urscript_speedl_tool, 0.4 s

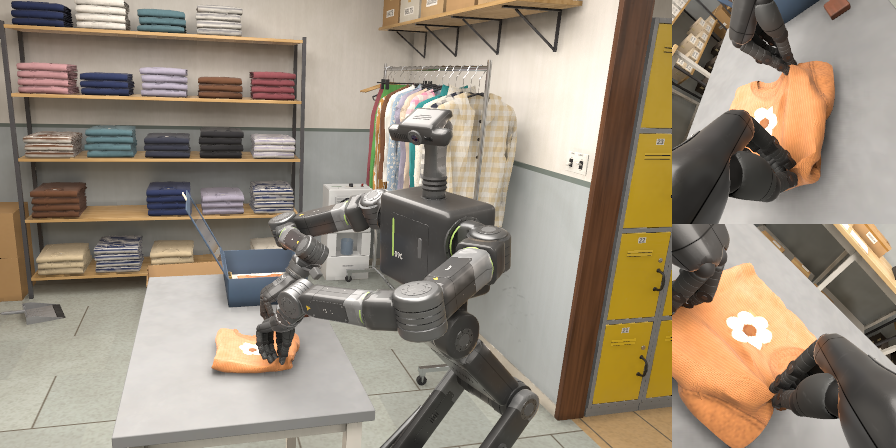R -141 665 1417, 0 100 0, -95 0 -32, 0, tips 13 41 126, 22 51 126, 2 51 127, -13 47 122, -28 49 109. L -112 678 1256, 1 100 0, 57 0 -82, 0, tips 13 -37 125, 19 -52 126, 4 -52 126, -12 -47 122, -27 -49 109. Base. Camera 713, 1 26 97, 100 -4 0

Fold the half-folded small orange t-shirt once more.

speedl(in_tool([0.016, 0.031, -0.067, 0.00, 0.00, -0.26]), a=5) # right
rq_move(255) # right
set_thumb([0.000, 0.000, 0.000]) # right
set_index([0.000, 0.000, 0.000]) # right
set_middle([0.000, 0.000, 0.000]) # right
set_ring([0.000, 0.000, 0.000]) # right
set_little([0.000, 0.000, 0.000]) # right
speedl(in_tool([0.000, 0.000, 0.000, 0.00, 0.00, 0.00]), a=5) # left
rq_move(255) # left
set_thumb([0.000, 0.000, 0.000]) # left
set_index([0.000, 0.000, 0.000]) # left
set_middle([0.000, 0.000, 0.000]) # left
set_ring([0.000, 0.000, 0.000]) # left
set_little([0.000, 0.000, 0.000]) # left
set_base([0.000, 0.000, 0.000])
